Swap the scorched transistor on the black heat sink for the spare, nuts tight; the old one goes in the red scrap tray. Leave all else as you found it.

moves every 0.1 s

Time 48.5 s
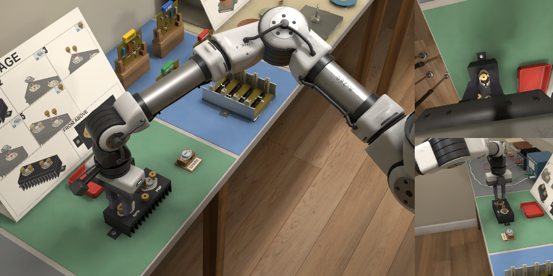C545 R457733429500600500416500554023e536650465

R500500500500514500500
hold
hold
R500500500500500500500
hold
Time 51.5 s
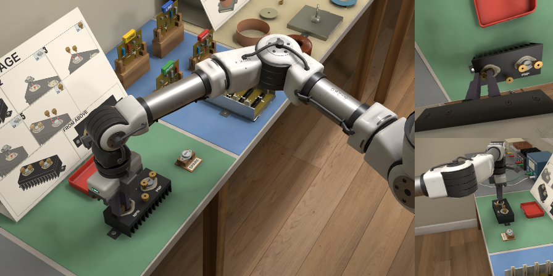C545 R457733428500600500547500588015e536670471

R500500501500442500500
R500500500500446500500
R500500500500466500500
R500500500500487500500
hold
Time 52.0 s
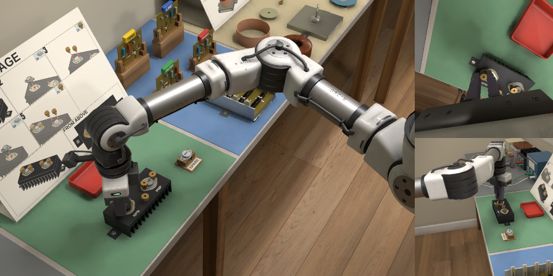C545 R457733429500600500487500599015e536671471

hold
R500500501500500500510
R500500501500500500508
hold
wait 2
R500500499
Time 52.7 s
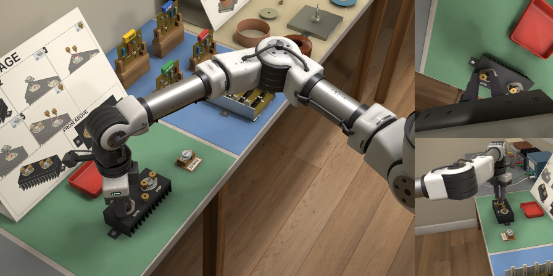C545 R457733429500600500487500599023e536671472

R500500499500504500500
R500500499500525500500
R500500500500547500500
R500500500500558500500
R500500500500561500500
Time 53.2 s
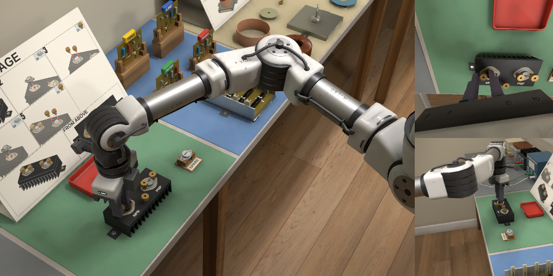C545 R457733429500600500542500591023e536670471

R500500500500561500500
R500500500500561500500
R500500500500561500500
R500500500500561501500
R500500500500561501500
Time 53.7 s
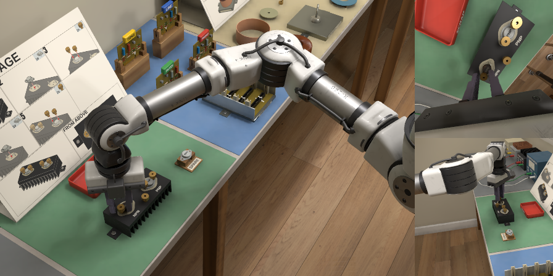C545 R457733429500600500600500502023e536667471

R500500500500561500500
R500500500500561500500
R500500500500561500500
R500500500500561500500
R500500500500561500500
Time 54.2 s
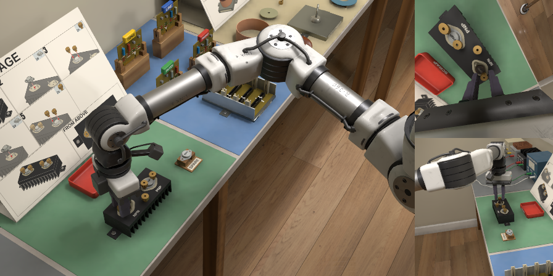C545 R457733429500600500546500411023e536663470

R500500500500561500500
R500500500500561500500
R500499500500561500500
R500499500500561500500
R500500500500561500500
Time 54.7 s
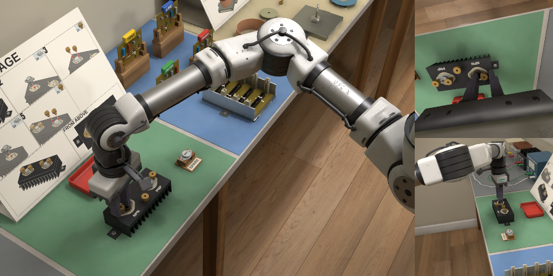C545 R457733429500600500441500419023e536658469

R500500500500561500500
R500501500500560500500
R500500499500560500500
R500500499500561500500e500491496
R500499500500559500500
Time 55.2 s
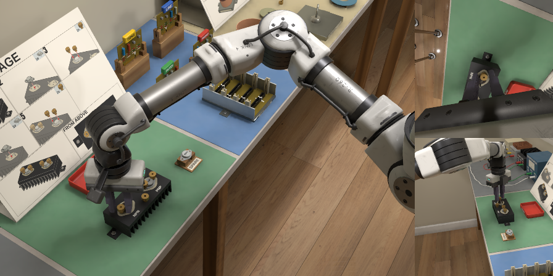C545 R457733428500600500401500517023e536653466

R500500501500545500500
R500500500500529500477
R500500500500514500500
hold
hold
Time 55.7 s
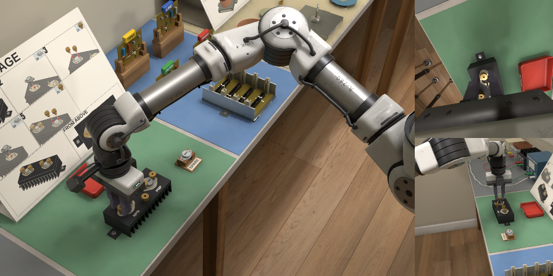C545 R457733429500600500421500561016e536650465

R500500500500500500500
hold
R500500500500496500500
R500500500500477500500
R500500500500455500500
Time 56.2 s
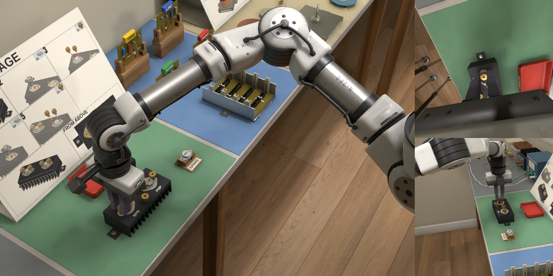C545 R457733429500600500413500550015e536651465

R500500500500444500500
R500500500500443500500
R500500500500442500500
R500500500500442500500
R500500500500442500500
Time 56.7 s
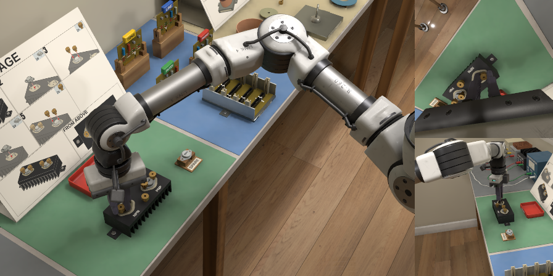C545 R457733429499600500413499450015e536657468

R500500500500442500500
R500500500500442500500
R500500500500442500500
R500500500500442500500
R500500500500442500500
